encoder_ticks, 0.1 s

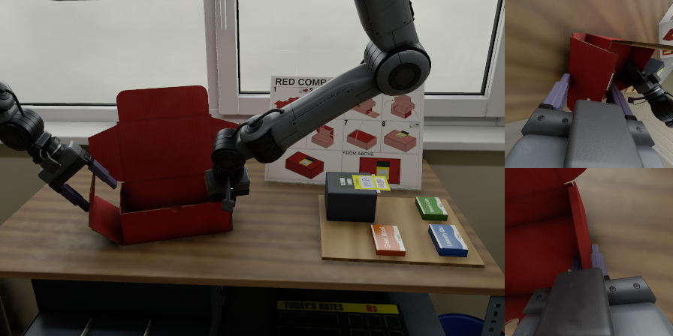R joints 17 34 -84 92 11 -55 72, 339 -114 25, 45 3 -89, 7 -100 0, 13. L joints 27 54 -76 96 -33 -1 112, 328 168 94, 4 -61 -79, 5 -79 61, 70. Torso joints 661. Base. Camera -638 -25 561, 90 -14 -41, -16 -99 -1
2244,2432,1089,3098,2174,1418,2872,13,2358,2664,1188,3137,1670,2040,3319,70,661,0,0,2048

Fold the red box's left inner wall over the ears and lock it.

2251,2425,1052,3077,2232,1436,2857,0,2339,2645,1180,3058,1690,2086,3272,64,660,0,0,2048
